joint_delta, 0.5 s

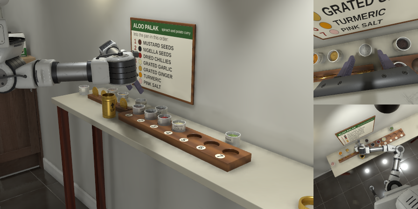R joints 40 92 -89 116 -120 77 70, 784 161 100, 56 10 -82, 17 -99 0, 68. Torso joints 669. Camera 27 -1226 536, 51 81 -31, 85 -53 0

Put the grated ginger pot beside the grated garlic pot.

R359481488410496439413500
